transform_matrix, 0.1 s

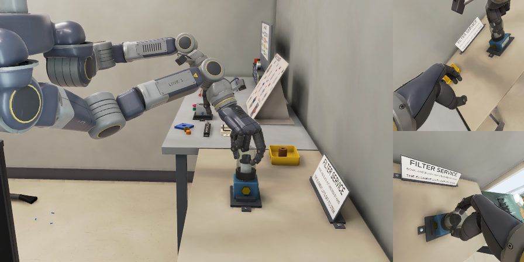R 546 111 117, 0 0 -100, 71 -70 0, 43, tips 15 18 124, 24 76 125, 6 75 125, -10 43 56, -22 41 52. L 489 391 172, 0 0 -100, -91 42 0, 40, tips 15 -19 124, 24 -75 125, 6 -74 125, -10 -41 65, -22 -39 59. Base. Camera 401 -905 491, 2 96 -28, 100 -2 -1
right matrix: 0.699 0.715 0.001 0.546 0.715 -0.699 -0.001 0.111 0.000 0.002 -1.000 0.117; gripper: 0.043; thumb: 0.015 0.018 0.124; index: 0.024 0.076 0.125; middle: 0.006 0.075 0.125; ring: -0.010 0.043 0.056; little: -0.022 0.041 0.052
left matrix: -0.424 -0.906 -0.001 0.489 -0.906 0.424 -0.004 0.391 0.004 -0.001 -1.000 0.172; gripper: 0.040; thumb: 0.015 -0.019 0.124; index: 0.024 -0.075 0.125; middle: 0.006 -0.074 0.125; ring: -0.010 -0.041 0.065; little: -0.022 -0.039 0.059
base: 0.000 0.000 0.000

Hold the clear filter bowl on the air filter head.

right matrix: 0.888 0.461 0.001 0.546 0.461 -0.888 0.006 0.111 0.004 -0.005 -1.000 0.116; gripper: 0.028; thumb: 0.016 0.031 0.122; index: 0.024 0.069 0.124; middle: 0.006 0.069 0.124; ring: -0.011 0.043 0.056; little: -0.021 0.041 0.052
left matrix: -0.424 -0.906 -0.001 0.489 -0.906 0.424 -0.004 0.391 0.004 0.000 -1.000 0.172; index: 0.024 -0.074 0.125; middle: 0.006 -0.075 0.125; little: -0.021 -0.039 0.059
